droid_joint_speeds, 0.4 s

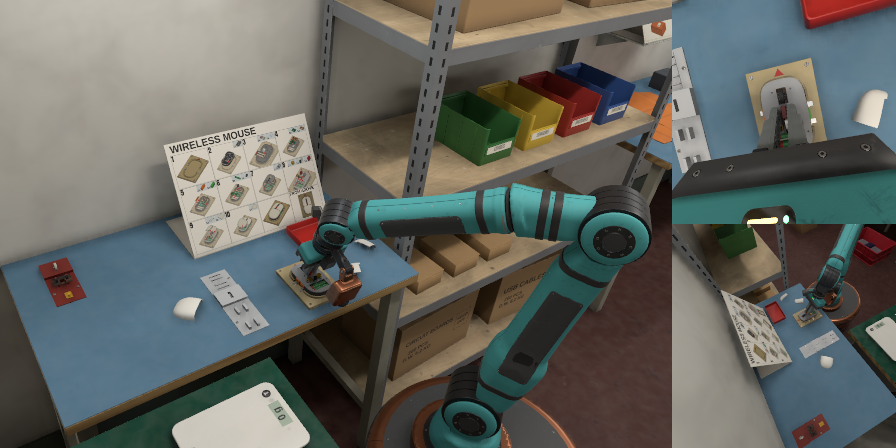R joints -9 -18 130 -19 48 -135, 532 18 852, 38 -18 -90, -43 -90 0, 11. Camera -23 1036 1829, 36 -73 -58, -87 -49 8

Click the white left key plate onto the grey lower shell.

[0.00, 0.05, -0.14, -0.08, 0.42, 0.74, 0.90]
